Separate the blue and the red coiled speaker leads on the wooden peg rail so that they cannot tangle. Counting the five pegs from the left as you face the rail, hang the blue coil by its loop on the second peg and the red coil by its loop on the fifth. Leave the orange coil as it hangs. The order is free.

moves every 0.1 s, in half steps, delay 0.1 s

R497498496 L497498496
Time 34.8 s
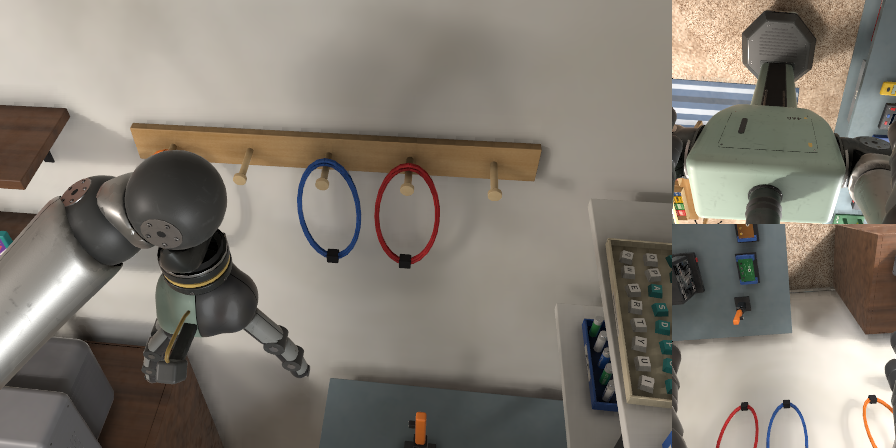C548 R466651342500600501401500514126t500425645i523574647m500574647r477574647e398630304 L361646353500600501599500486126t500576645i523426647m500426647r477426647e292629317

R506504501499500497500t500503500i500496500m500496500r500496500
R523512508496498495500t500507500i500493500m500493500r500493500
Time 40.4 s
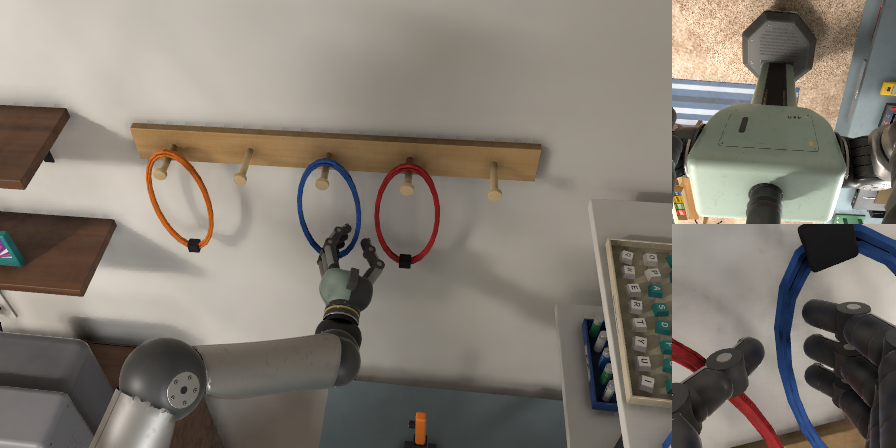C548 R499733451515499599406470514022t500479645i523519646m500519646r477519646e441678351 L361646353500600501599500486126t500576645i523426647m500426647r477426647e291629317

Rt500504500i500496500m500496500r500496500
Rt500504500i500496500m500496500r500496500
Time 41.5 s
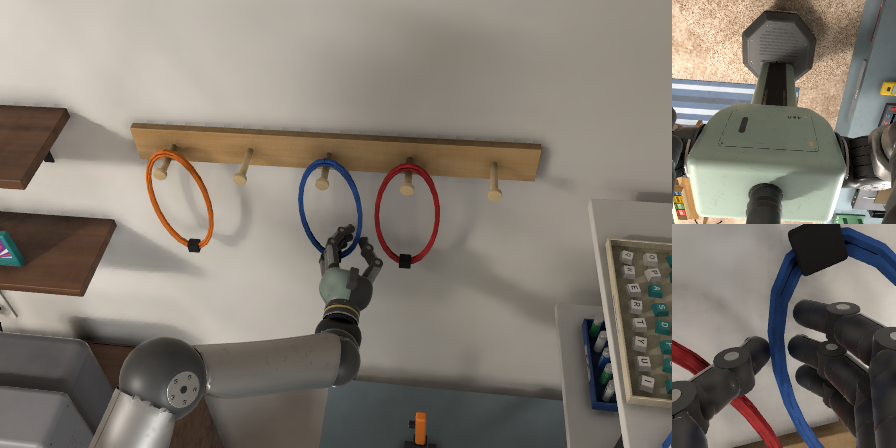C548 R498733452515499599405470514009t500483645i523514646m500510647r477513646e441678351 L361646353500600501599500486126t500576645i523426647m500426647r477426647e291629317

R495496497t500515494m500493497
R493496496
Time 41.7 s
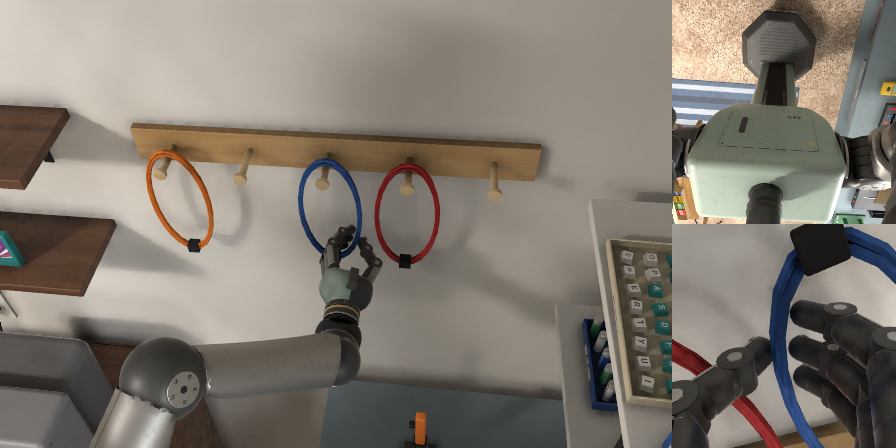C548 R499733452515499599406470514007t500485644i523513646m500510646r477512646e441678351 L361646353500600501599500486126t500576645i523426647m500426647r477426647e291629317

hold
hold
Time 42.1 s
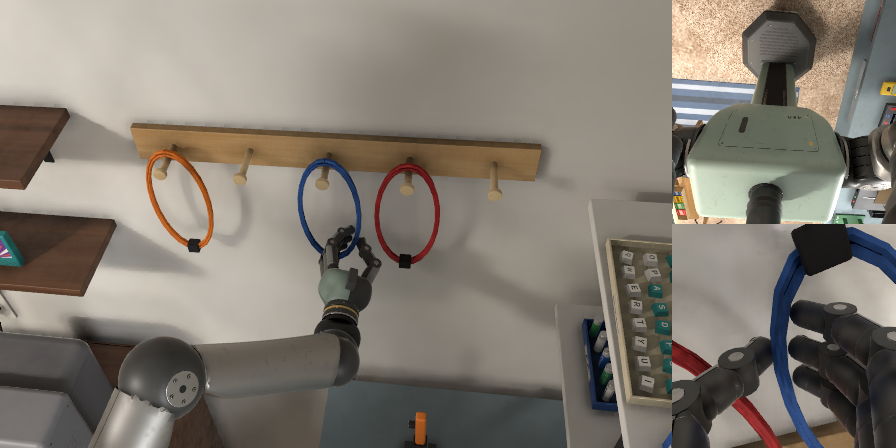C548 R498733451515499599406470514007t500486644i523513646m500510646r477512646e440677351 L361646353500600500599500486126t500576645i523426647m500426647r477426647e291629317

R491462470e458490513
R486472447e448498519
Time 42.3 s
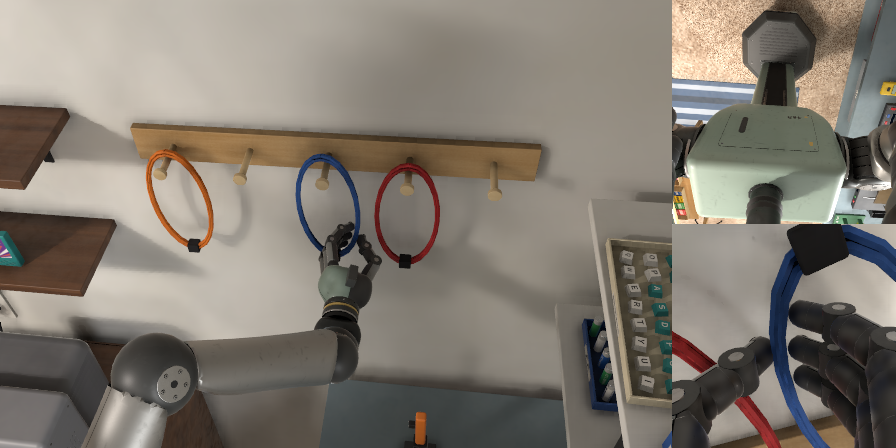C548 R498730451515499599405470514007t500486644i523512646m500510646r477512646e437676352 L362646353500600500599500486126t500576645i523426647m500426647r477426647e291629317

R478482433e444508524
R466492433e451510519
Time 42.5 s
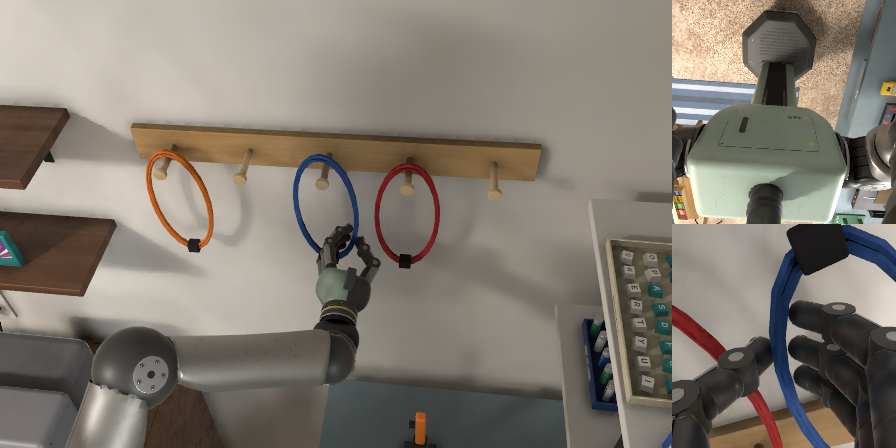C548 R497727445515499599405471514007t500486644i523512646m500510646r477512646e431675354 L361646353500600500599500486126t500576645i523426647m500426647r477426647e291629317

R444496453
R420498479
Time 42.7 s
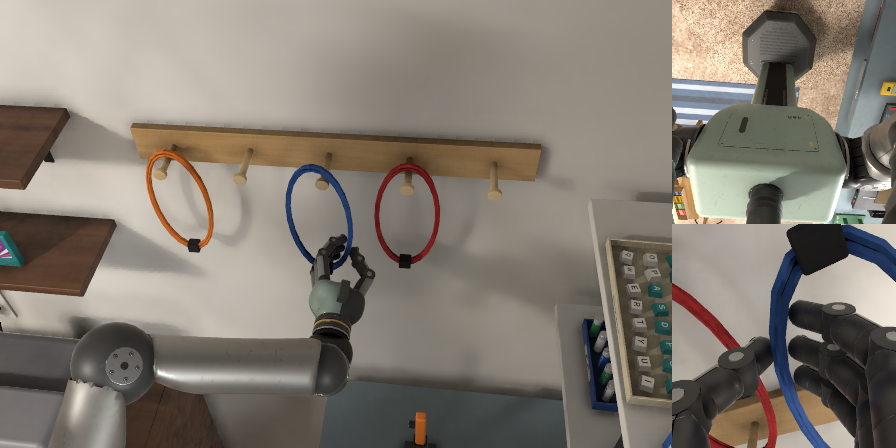C548 R494726438515499599405471514007t500486644i523512646m500510646r477512646e425676356 L361646353500600501599500486126t500576645i523426647m500426647r477426647e291629317

R404498500
R399498508
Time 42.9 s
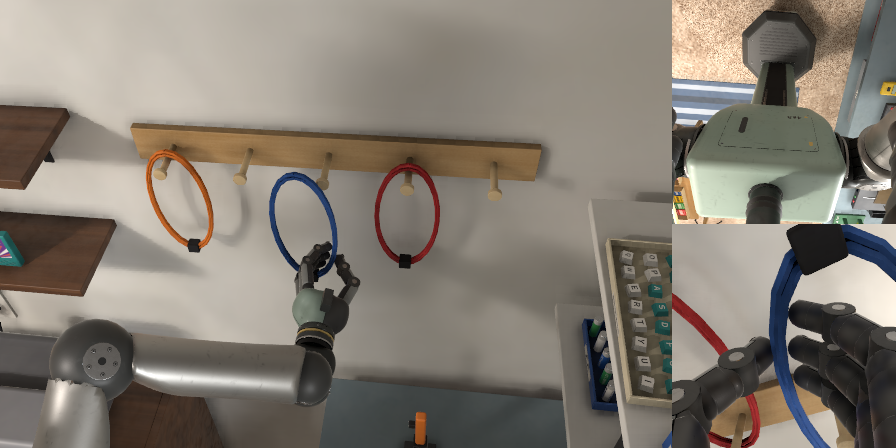C548 R486726436515499599406470514007t500486644i523512646m500510646r477512646e418674356 L362646353500600501599500486126t500576645i523426647m500426647r477426647e291629317

R405496511
R419496510
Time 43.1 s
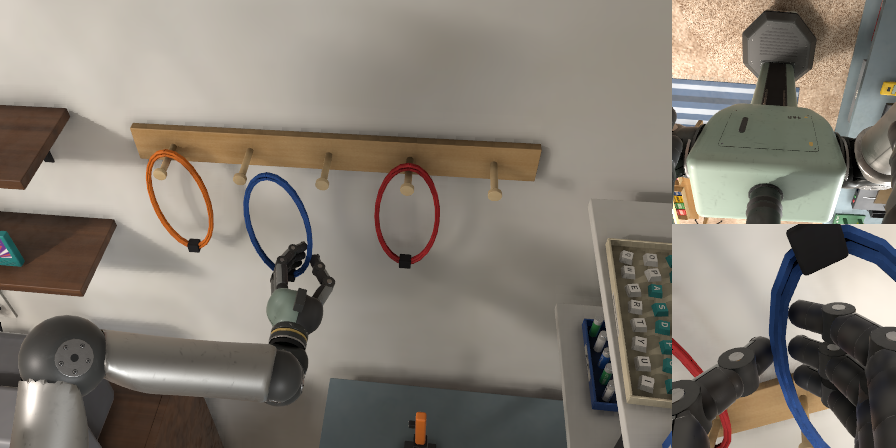C548 R475726437515499599405471514007t500486644i523512646m500510646r477512646e411669354 L361646353500600500599500486126t500576645i523426647m500426647r477426647e291629317

R445496513
R472498514
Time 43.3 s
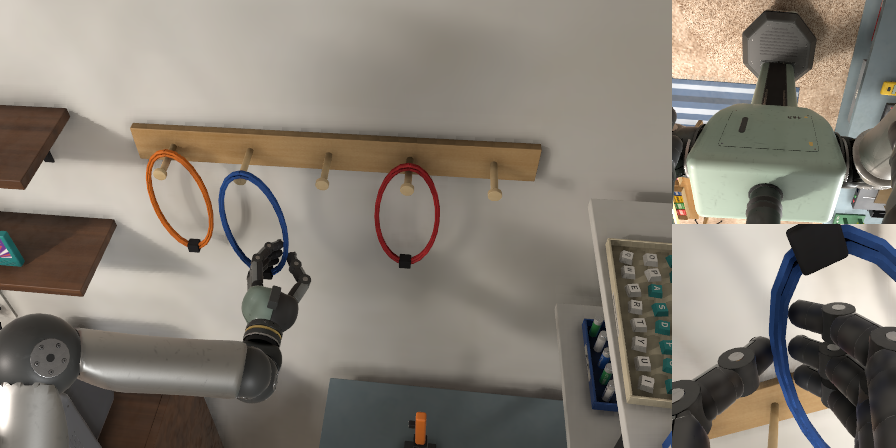C548 R466726439515499599405471514007t500486644i523512646m500510646r477512646e407664351 L361646353500600500599500486126t500576645i523426647m500426647r477426647e291629317

R489498508
R496498503
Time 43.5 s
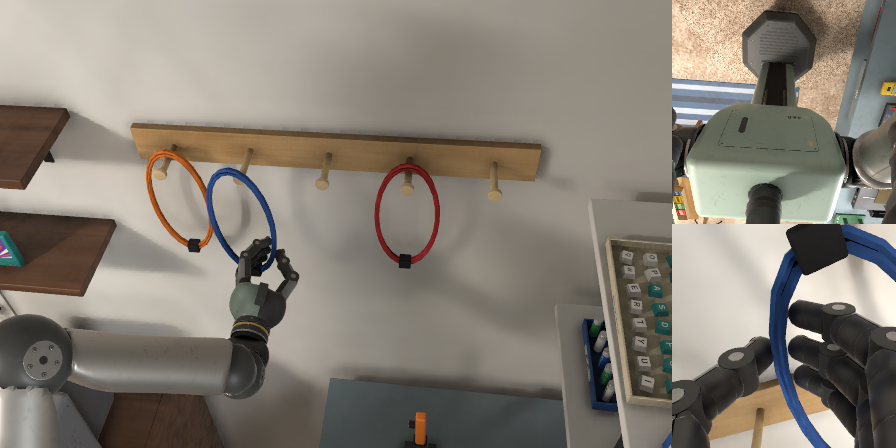C548 R462726440515499599405471514007t500486644i523512646m500510646r477512646e407662350 L361646353500600501599500486126t500576645i523426647m500426647r477426647e291629317

hold
hold
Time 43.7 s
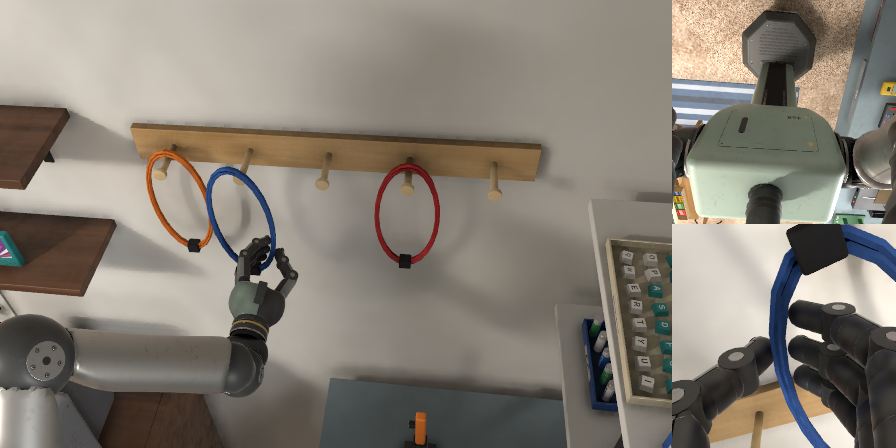C548 R462726441515499599405471514007t500486644i523512646m500510646r477512646e407662349 L361646353500600500599500486126t500576645i523426647m500426647r477426647e292629317

hold
hold
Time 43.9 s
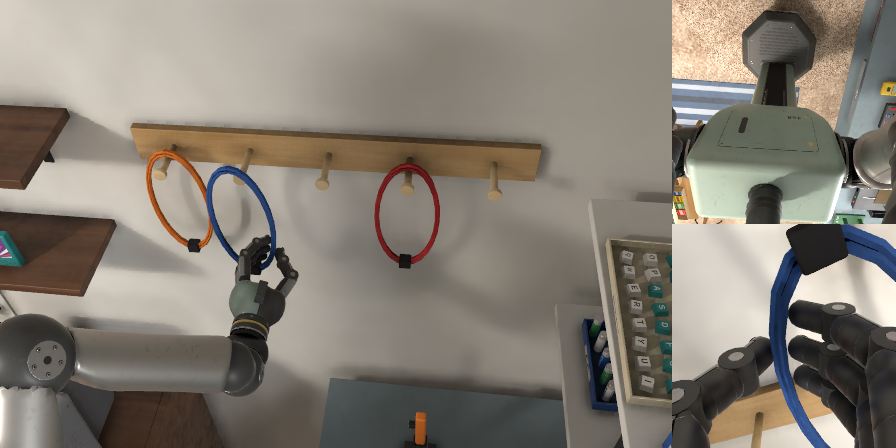C548 R462726441515499599405471514007t500486644i523512646m500510646r477512646e407662349 L361646353500600500599500486126t500576645i523426647m500426647r477426647e292629317

R498496495t500513495i500494498r500491496
hold
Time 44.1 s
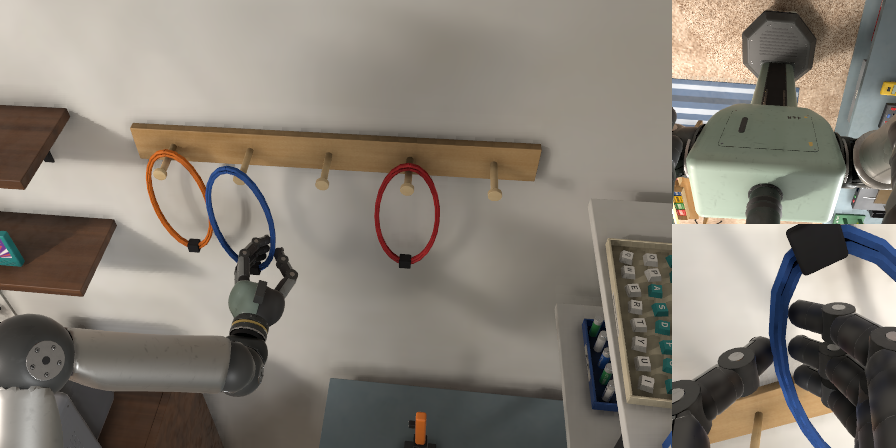C548 R462726441515499599405471514007t500486644i523512646m500510646r477512646e407662349 L361646353500600501599500486126t500576645i523426647m500426647r477426647e291629317

hold
hold
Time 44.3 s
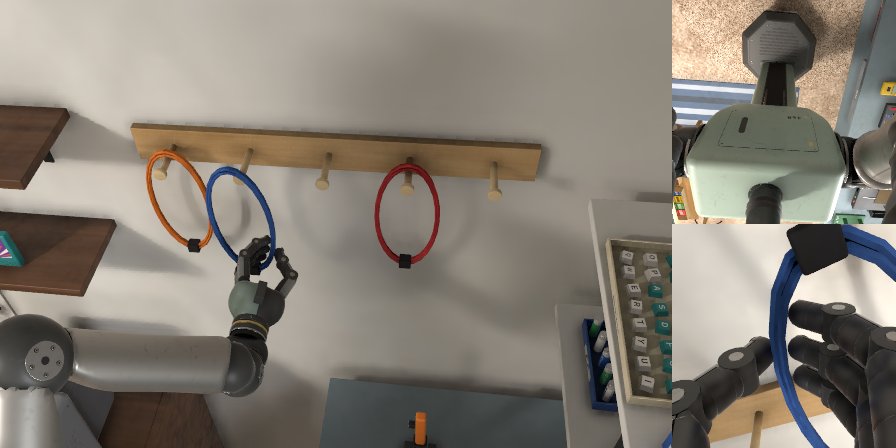C548 R462726441515499599405471514007t500486644i523512646m500510646r477512646e407662349 L361646353500600501599500486126t500576645i523426647m500426647r477426647e291629317

R498500515502500505500
R501502535504500509500e513512510
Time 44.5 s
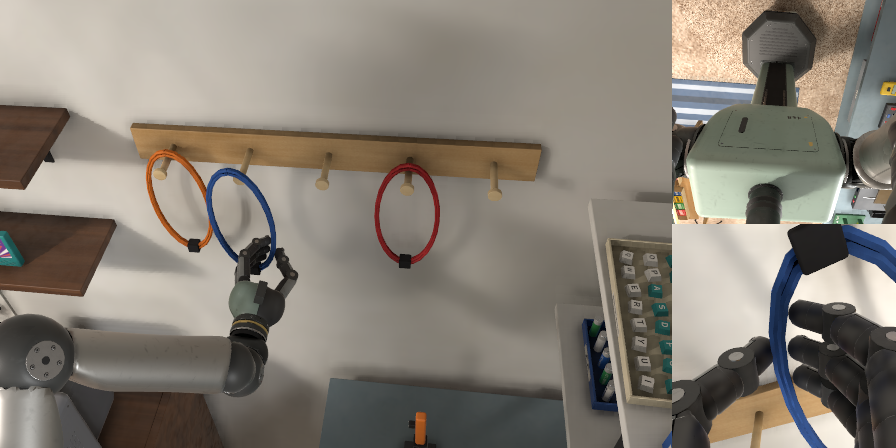C548 R462726441515499599405471514007t500486644i523512646m500510646r477512646e407662349 L361646353500600501599500486126t500576645i523426647m500426647r477426647e291629317

R507500550503500506500e494526519
R506502558e489534524
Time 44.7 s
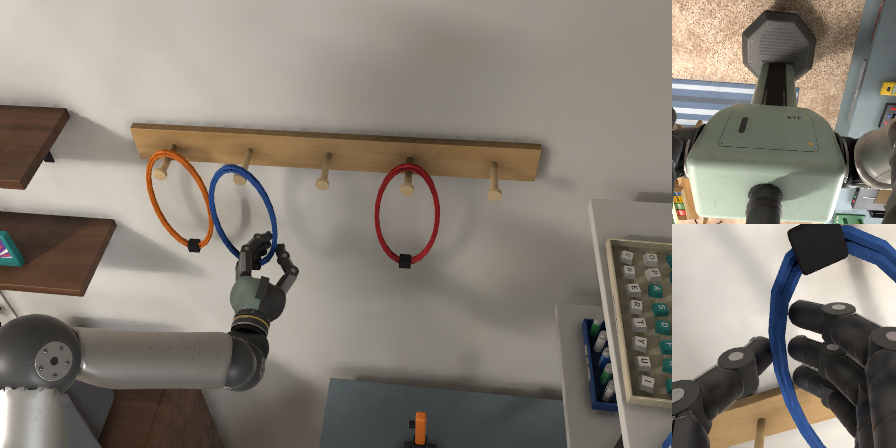C548 R463727445515498599407467514007t500486645i523512646m500510646r477512646e408663350 L361646353500600501599500486126t500576645i523426647m500426647r477426647e291629317

R504512550e495536522
R502524529e500536521
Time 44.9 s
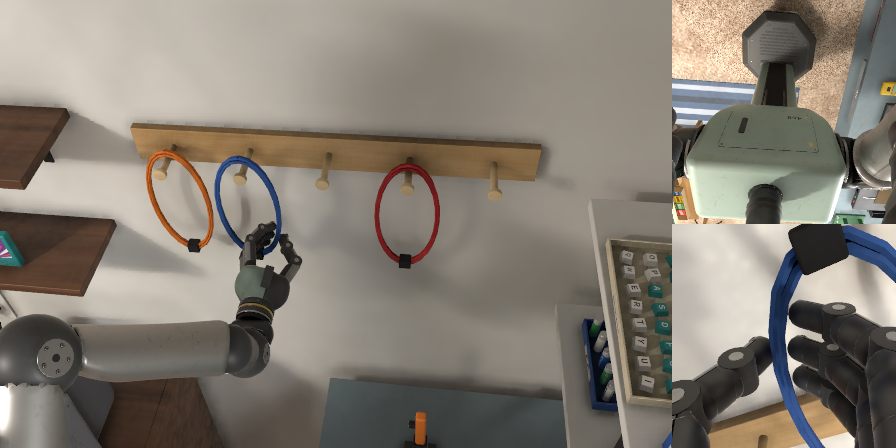C548 R464727452515498599407467513007t500486645i523512646m500510646r477512646e407666353 L361646353500600501599500486126t500576645i523426647m500426647r477426647e291629317

R500528512e502532517
R498522499e502524513
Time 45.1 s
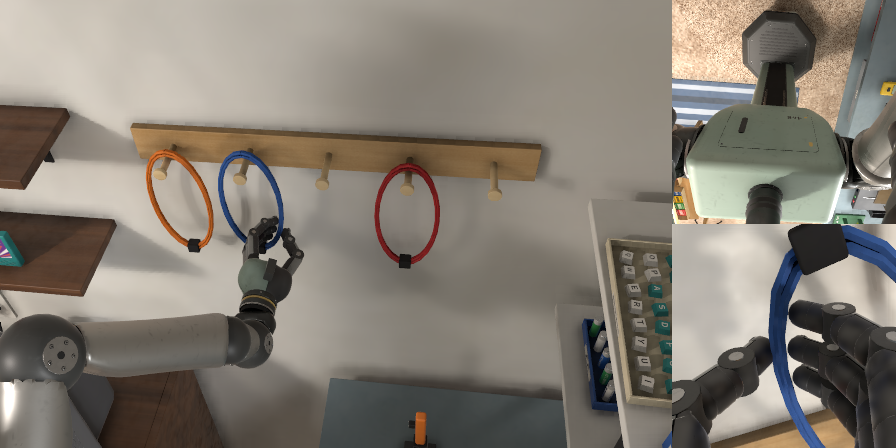C548 R464730456515498599407467513007t500486645i523512646m500510646r477512646e406670355 L361646353500600500599500486126t500576645i523426647m500426647r477426647e291629317

R498512495
hold
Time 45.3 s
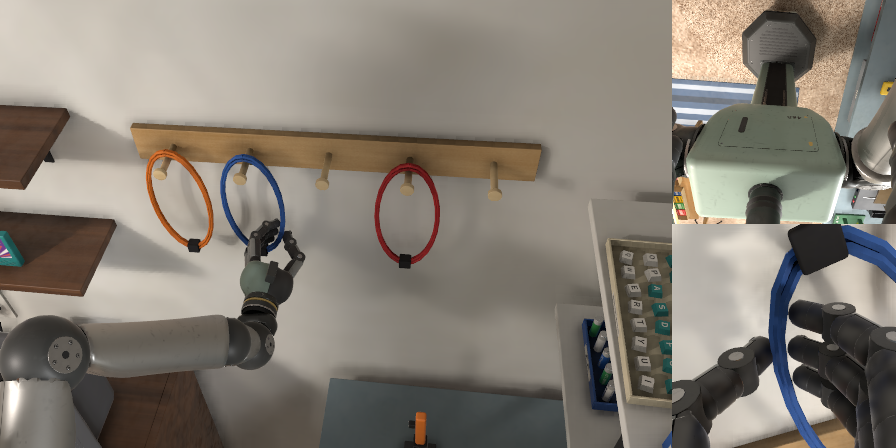C548 R464733456515498599407466513007t500486645i523512646m500510646r477512646e406672356 L361646353500600500599500486126t500576645i523426647m500426647r477426647e291629317

hold
hold
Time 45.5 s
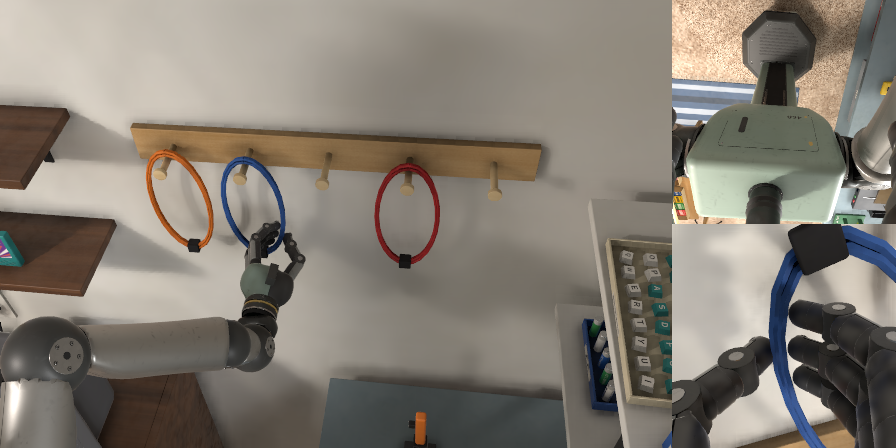C548 R464733456515498599407466513007t500486645i523512646m500510646r477512646e406673356 L361646353500600501599500486126t500576645i523426647m500426647r477426647e291629317

hold
hold
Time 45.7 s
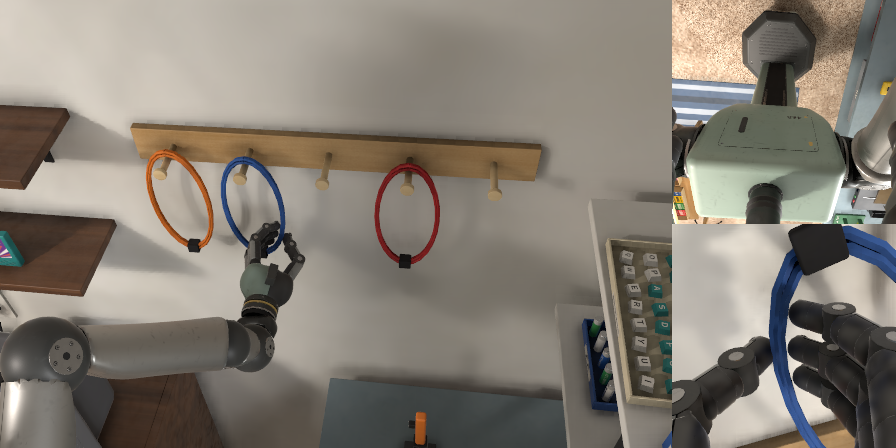C548 R464733456515498599407467513007t500486645i523512646m500510646r477512646e406673356 L361646353500600501599500486126t500576645i523426647m500426647r477426647e291629317

R499500497t500506498i500496499m500497499r500496499
R499502497t500499500i500499500m500499500r500499500
Ri500501500m500501500r500501500
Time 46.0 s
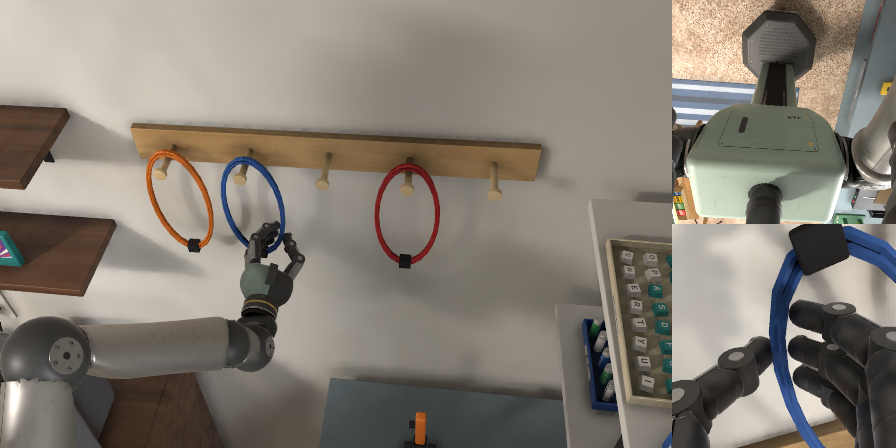C548 R464733456515498599407467513007t500486645i523512646m500510646r477512646e406673356 L361646353500600501599500486126t500576645i523426647m500426647r477426647e291629317

Rt500499500
Ri500501500m500501500r500501500
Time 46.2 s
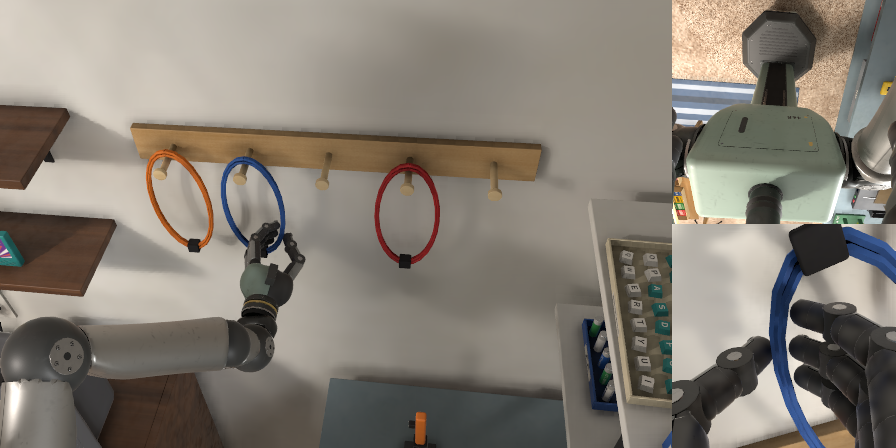C548 R464733456515498599407467513009t500484645i523513647m500511646r477513646e406673356 L361646353500600501599500486126t500576645i523426647m500426647r477426647e291629317

R498500495t500499500i500501500m500501500r500501500
R496498479t500495500i500505500m500505500r500505500
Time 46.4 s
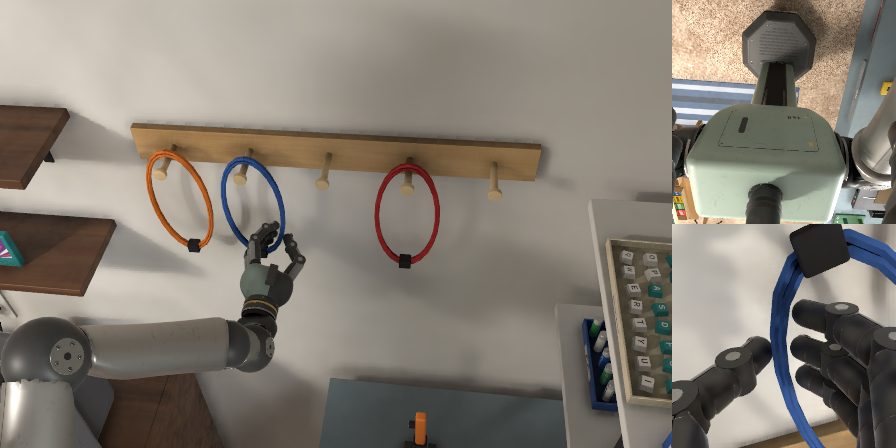C548 R464734456515498599407466513010t500484645i523514647m500512646r477514646e406673357 L361646353500600501599500486126t500576645i523426647m500426647r477426647e292629317

R493496459t500490500i500510500m500510500r500509500
R494496440t500488500i500513500m500513500r500512500
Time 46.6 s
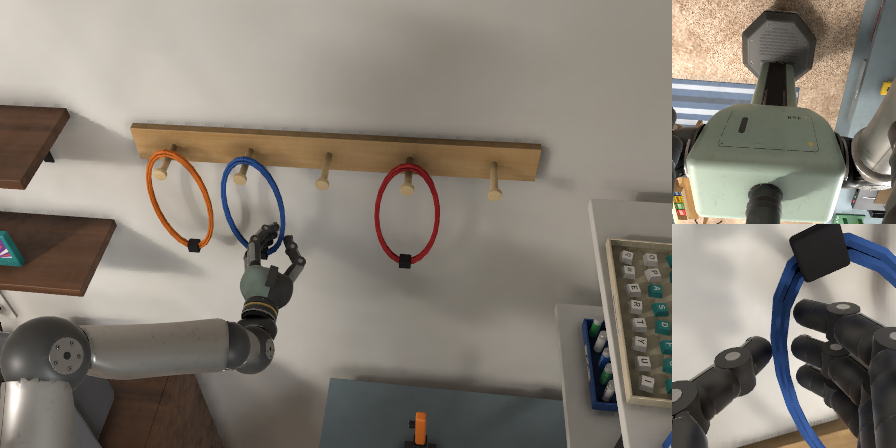C548 R464734454515498599407466514012t500483645i523515647m500513646r477515646e406673356 L361646353500600500599500486126t500576645i523426647m500426647r477426647e292629317

R503496429499500497500t500487500i500513500m500514500r500513500
R528492438498500487500t500490500i500510500m500512500r500511500
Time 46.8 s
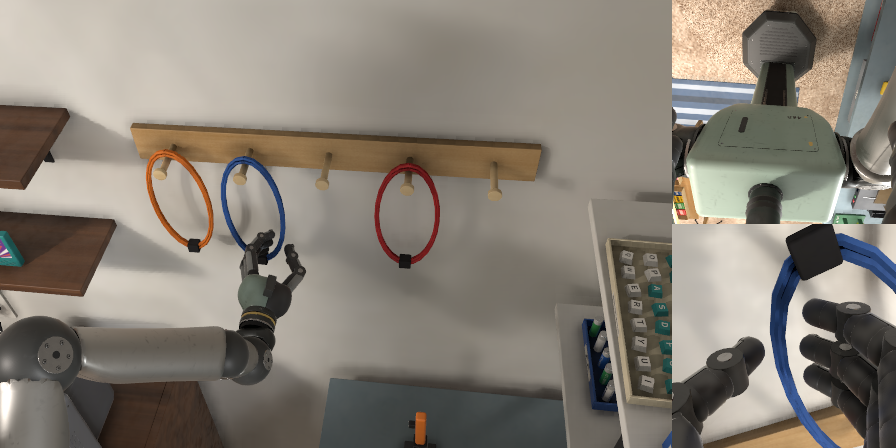C548 R464734448515498599407466514025t500477645i523522647m500519646r477521646e403672356 L361646353500600500599500486126t500576645i523426647m500426647r477426647e292629317

R556488458496502477500t500493500
R578488475495502472500m500505500e499562527
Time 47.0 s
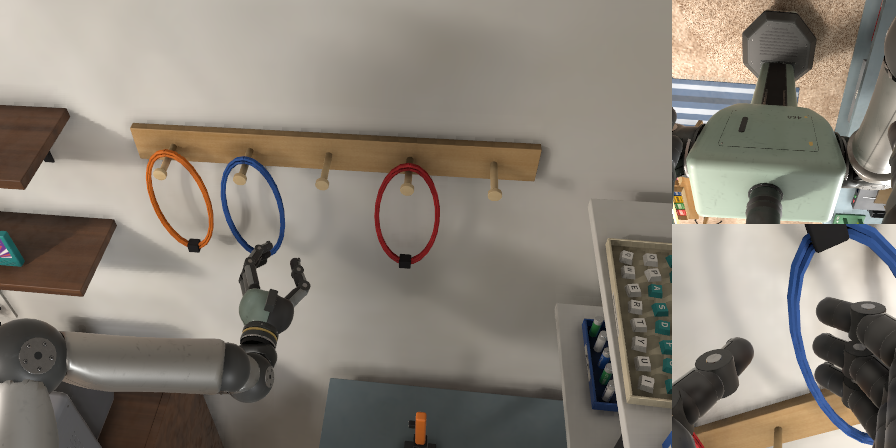C548 R466733441515499599406470514039t500470645i523529647m500527646r477528646e398675357 L361646352500600501599500486126t500576645i523426647m500426647r477426647e291629317

R593486481494502469500e517568528
R597484481495504468500e535560524
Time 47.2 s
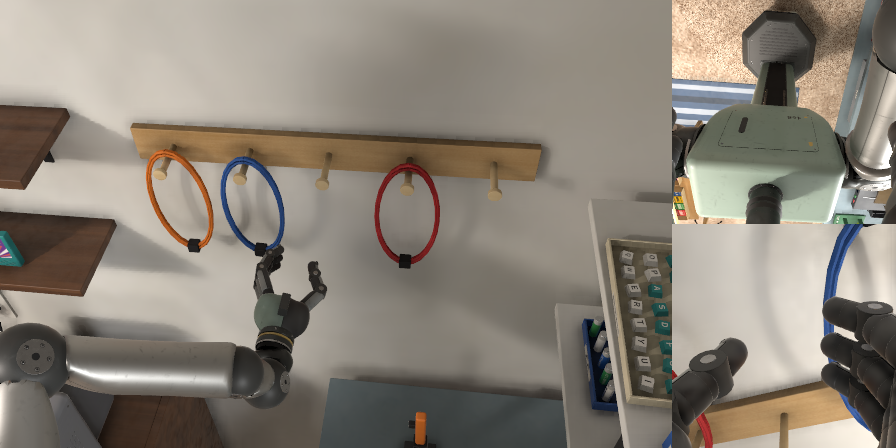C548 R475732438516499599403481516046t500467645i523532647m500531646r477531646e398681360 L361646353500600501599500486126t500576645i523426647m500426647r477426647e291629317

R597482478495504468500e548550517
R593482476495504468500e555544512
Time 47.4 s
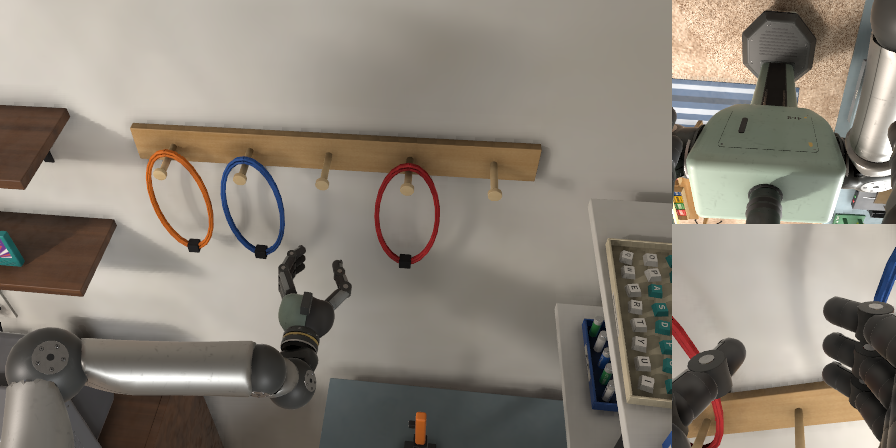C548 R485731437517499599402493517047t500467645i523532647m500532646r477532646e401689363 L361646353500600500599500486126t500576645i523426647m500426647r477426647e291629317

R582482479497504473500
R562486484497502480500
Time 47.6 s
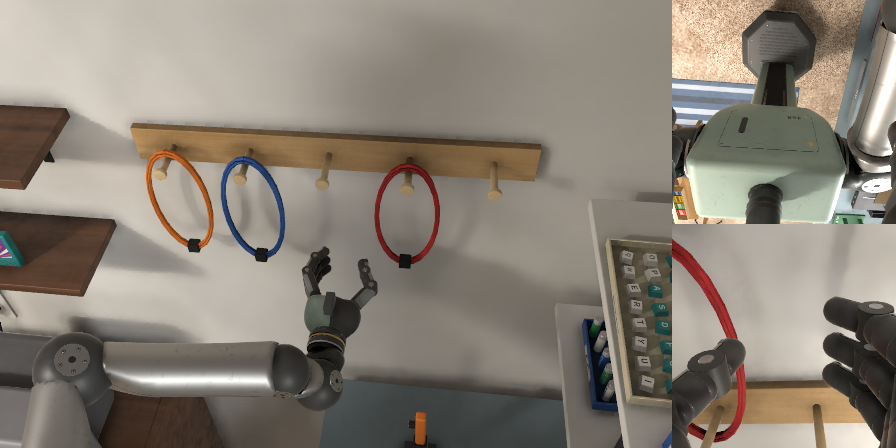C548 R496729435518499598402505518048t500467645i523532647m500532646r477532646e407694364 L361646353500600500599500486126t500576645i523426647m500426647r477426647e291629317

R538490489497502485500
R517494494
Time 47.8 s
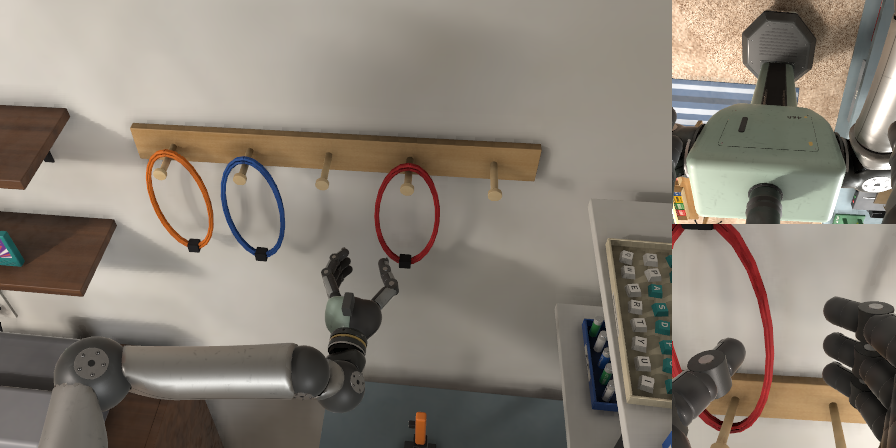C548 R504728434518499598403513518048t500467645i523532647m500532646r477532646e412698365 L361646352500600501599500486126t500576645i523426647m500426647r477426647e291629317

hold
hold
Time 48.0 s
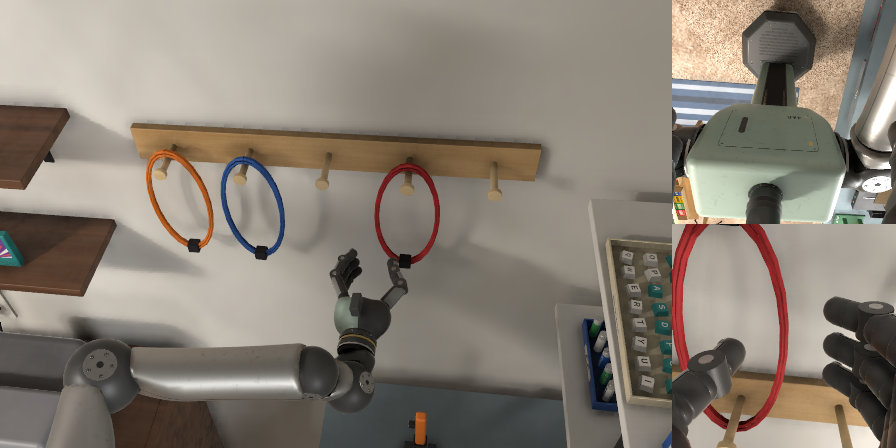C548 R506727433519499598403517519048t500467645i523532647m500532646r477532646e413698365 L362646353500600501599500486126t500576645i523426647m500426647r477426647e291629317

hold
R500496516501500498500t500502500i500498500m500499500r500498500
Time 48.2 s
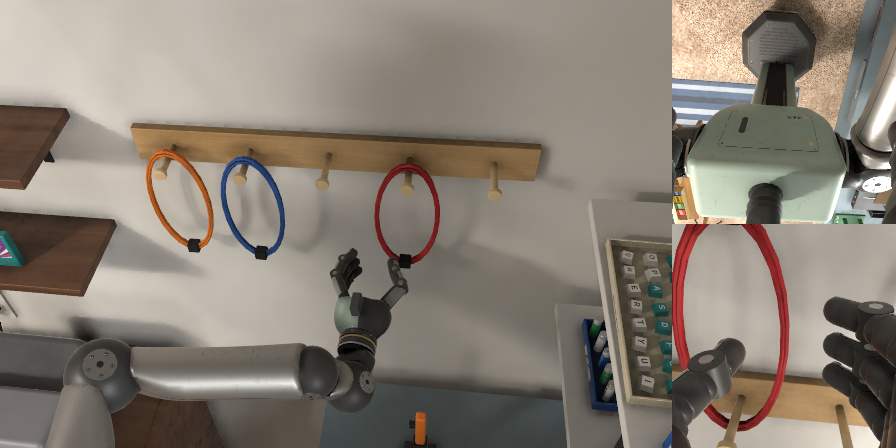C548 R506727433519499598403517519048t500467645i523532647m500532646r477532646e413698365 L361646353500600500599500486126t500576645i523426647m500426647r477426647e291629317

R504496539t500505500i500495500m500495500r500495500
R508494555503500499500
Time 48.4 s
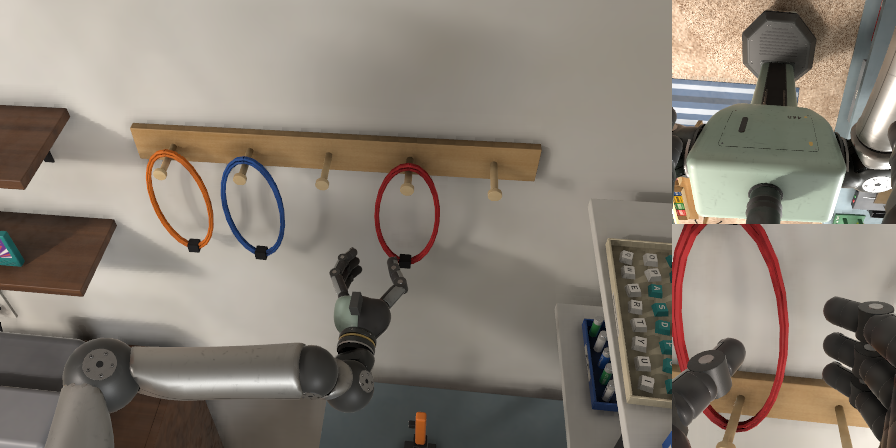C548 R506727435519499598403517519048t500467645i523532647m500532646r477532646e414697364 L361646353500600501599500486126t500576645i523426647m500426647r477426647e291629317

R508494559t500505500i500495500m500495500r500495500
R506492551t500506500i500495500m500495500r500495500
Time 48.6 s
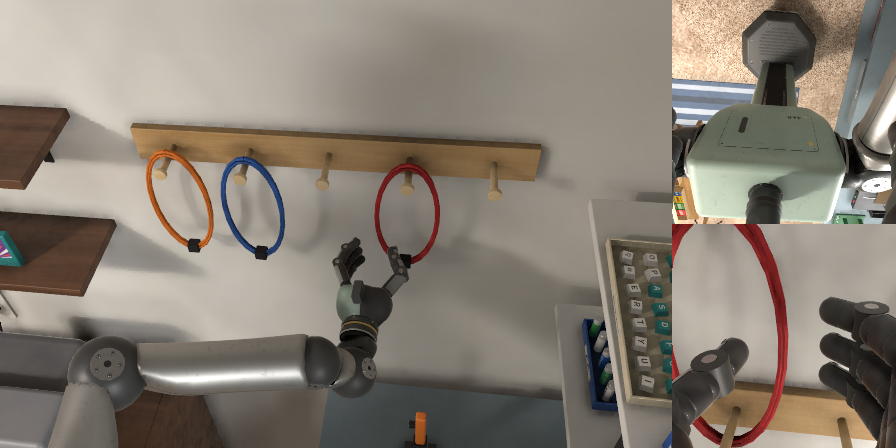C548 R507727441519498598403517519042t500469645i523529647m500529646r477528646e417694364 L361646353500600501599500486126t500576645i523426647m500426647r477426647e292629317

R504494539t500506500i500495500m500495500r500495500
R499494518t500506500i500495500m500495500r500495500
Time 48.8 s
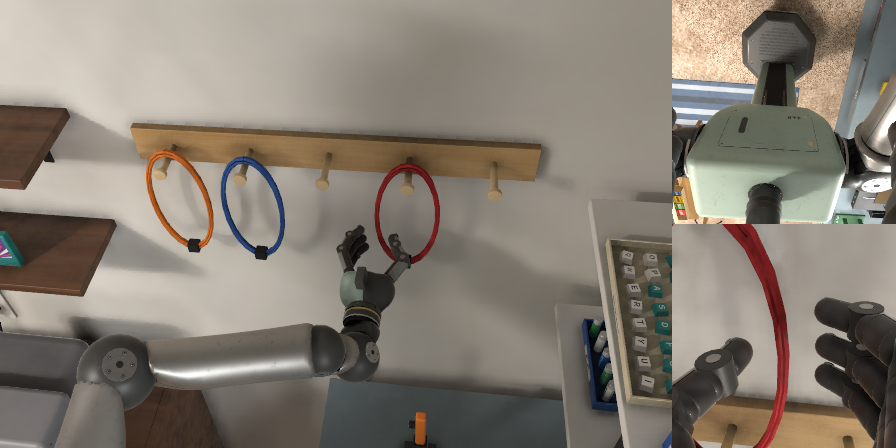C548 R509727447519498598403517519037t500472645i523526647m500526646r477526646e420693363 L362646353500600501599500486126t500576645i523426647m500426647r477426647e292629317

R497496501t500506500i500495500m500495500r500495500
Rt500506500i500495500m500496500r500495500
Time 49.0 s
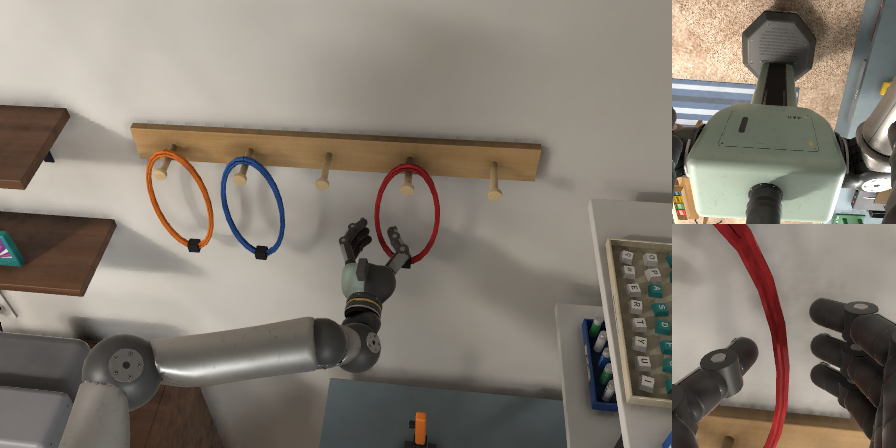C548 R509726450519498598403517519030t500475645i523523647m500523646r477523646e422693363 L361646353500600500599500486126t500576645i523426647m500426647r477426647e291629317

R497498498501500498500t500506500i500495500m500496500r500495500
Rt500506500i500495500m500496500r500495500
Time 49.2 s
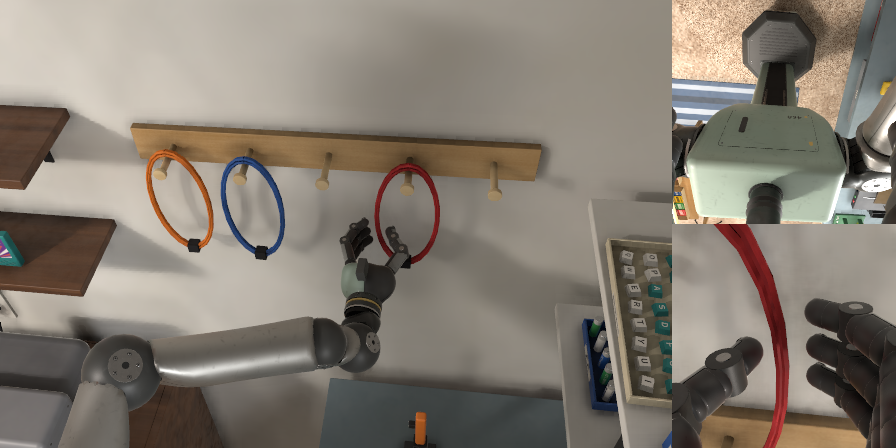C548 R509726450519498598403517519025t500478645i523521647m500521646r477520646e422693363 L361646353500600501599500486126t500576645i523426647m500426647r477426647e291629317

Rt500506500i500495500m500496500r500495500
Rt500506500i500495500m500496500r500495500
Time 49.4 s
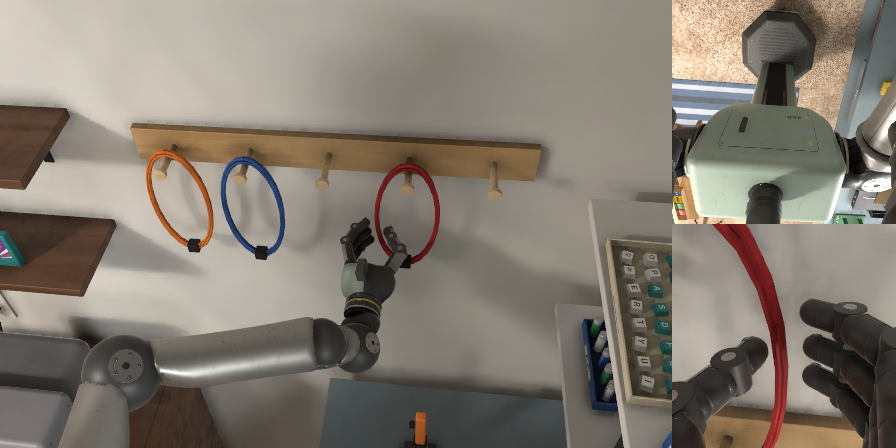C548 R509726450519497598403518519020t500482645i523518647m500519646r477518646e422693363 L361646353500600501599500486126t500576645i523426647m500426647r477426647e291629317

Rt500506500i500495500m500496500r500495500
Rt500506500i500495500m500496500r500495500
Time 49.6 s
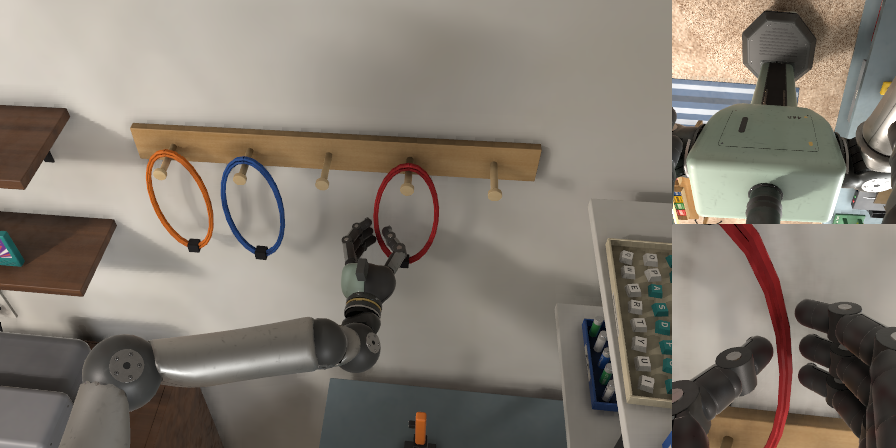C548 R509726450519497598403518519014t500485645i523515647m500517646r477515646e422693363 L361646353500600501599500486126t500576645i523426647m500426647r477426647e291629317

Rt500501500i500495500m500495500r500498500
R497496496i500499499m500495500r500500499
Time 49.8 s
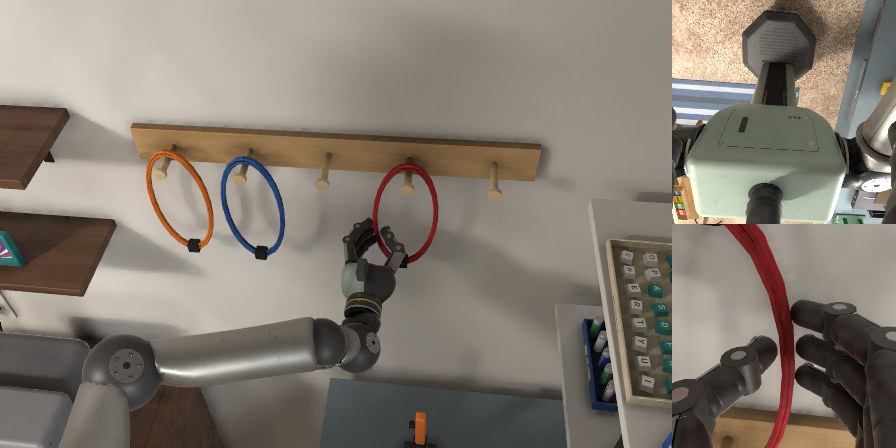C548 R509726450519497598403518519010t500487646i523513647m500515646r477513647e422693363 L361646353500600500599500486126t500576645i523426647m500426647r477426647e291629317

Rt500505498i500498499m500499500r500497499
Rt500512495i500496498m500498498r500495498
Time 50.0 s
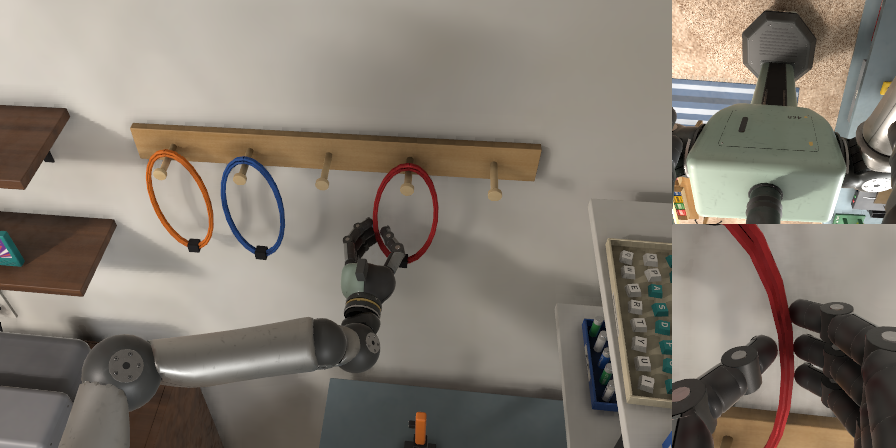C548 R509726450519497598403518519009t500486646i523512647m500513647r477513647e422693363 L361646353500600501599500486126t500576645i523426647m500426647r477426647e291629317

Rt500517492i500493497m500495497r500492497
Rt500517492i500491497m500493497r500491497
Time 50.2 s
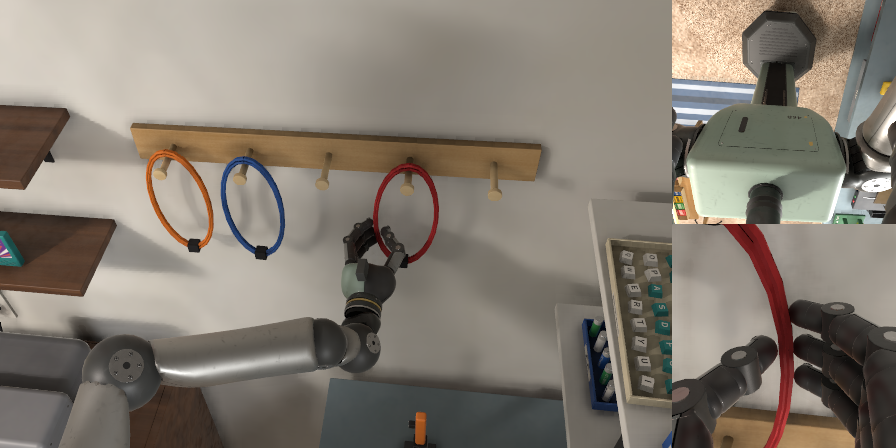C548 R509726450519497598403518519008t500487645i523512647m500513647r477513647e422693363 L361646353500600501599500486126t500576645i523426647m500426647r477426647e291629317

Rt500515493
hold
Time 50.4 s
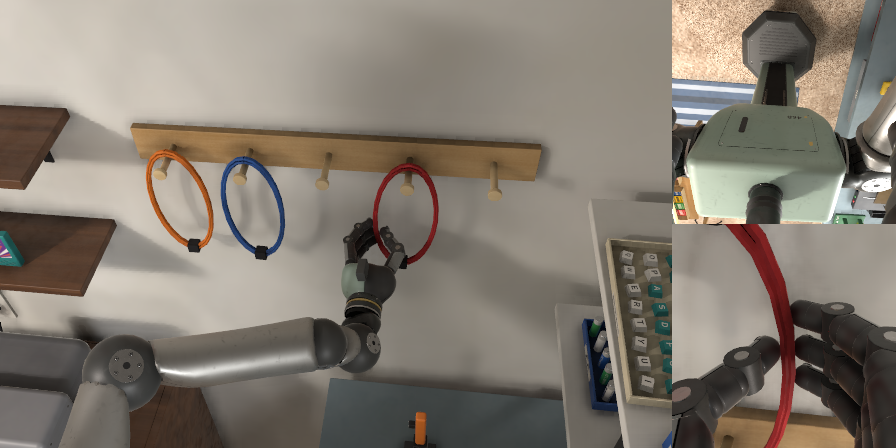C548 R509726450519497598403518519007t500489645i523512647m500513646r477512646e422693363 L361646353500600501599500486126t500576645i523426647m500426647r477426647e291629317

hold
hold
R497498498
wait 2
R497482498
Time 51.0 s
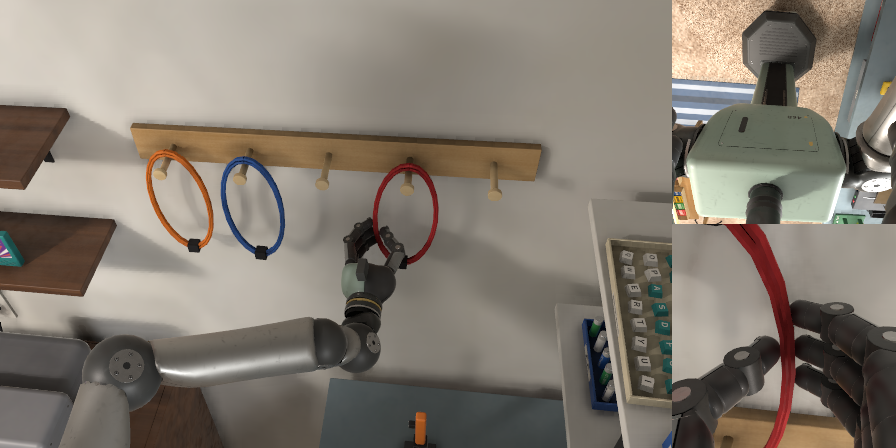C548 R509726450519497598403518519007t500489645i523512647m500513646r477512647e422693363 L361646353500600501599500486126t500576645i523426647m500426647r477426647e291629317

R495466493
R492460473
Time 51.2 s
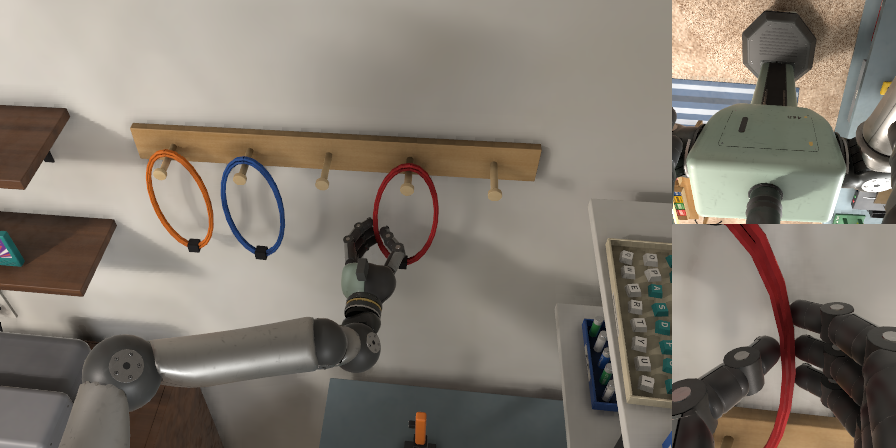C548 R509726450519498598403517519007t500489645i523512647m500513646r477512646e422693362 L361646353500600501599500486126t500576645i523426647m500426647r477426647e291629317

R490470449
R493482430
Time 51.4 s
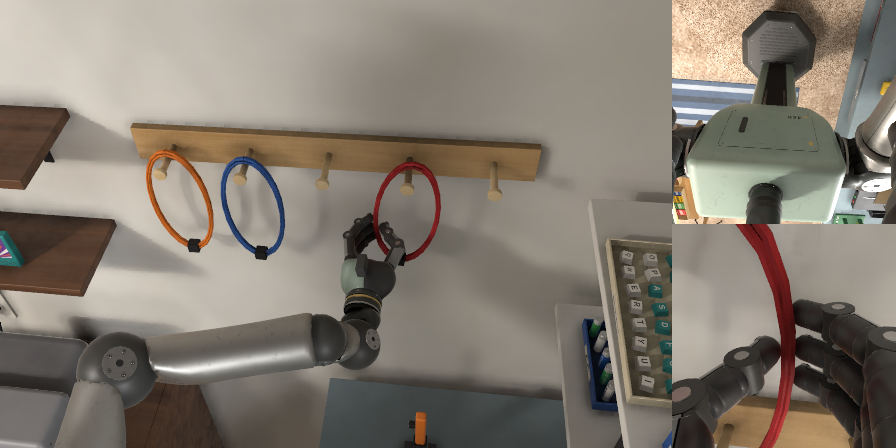C548 R509722448519498598403517519007t500489645i523513647m500513646r477511646e420691362 L362646353500600500599500486126t500576645i523426647m500426647r477426647e291629317

R504490422e487532511
R537496438
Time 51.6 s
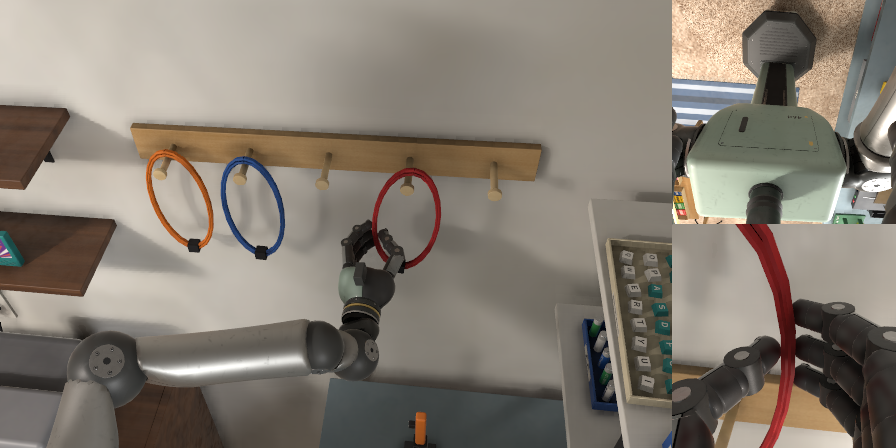C548 R508720441519498598403517520007t500489645i523513647m500513646r477511646e417692363 L361646353500600500599500486126t500576645i523426647m500426647r477426647e291629317

R570498456
R589500472
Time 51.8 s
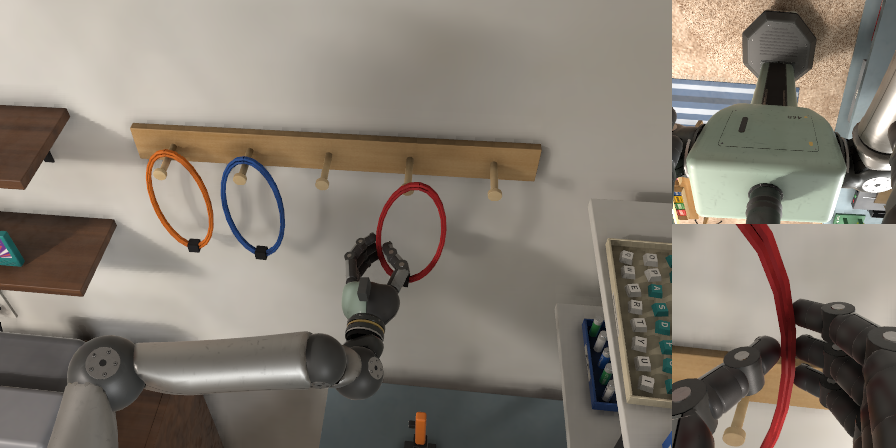C548 R511719434519498598404518519007t500489645i523513647m500513646r477511646e418696364 L361646352500600501599500486126t500576645i523426647m500426647r477426647e291629317

R592498478
R588496482
